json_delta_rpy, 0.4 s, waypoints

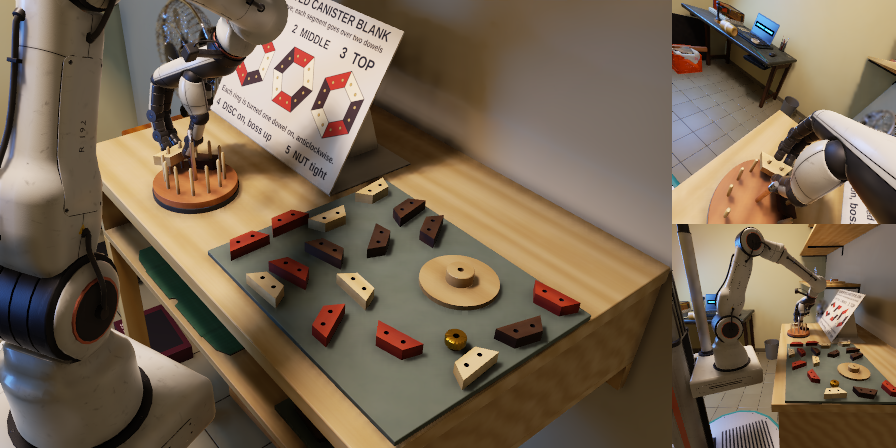R 511 231 68, -17 2 -98, 12 99 0, 21, tips 21 44 176, 33 87 178, 9 87 177, -15 61 79, -31 59 72. Base. Camera -276 -559 661, 70 42 -57, 52 -85 2

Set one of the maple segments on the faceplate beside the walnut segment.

{"arm": {"position": {"x": -0.2, "y": -0.3, "z": -9.9}, "grip": 0.05, "thumb": {"thumb_x": 1.0, "thumb_y": 14.0, "thumb_z": -3.0}, "index": {"index_x": 0.0, "index_y": -6.0, "index_z": -1.0}, "middle": {"middle_x": -0.2, "middle_y": -5.5, "middle_z": -2.4}, "ring": {"ring_x": -0.3, "ring_y": 0.4, "ring_z": -0.7}, "little": {"little_x": 0.6, "little_y": -0.1, "little_z": 0.2}}}
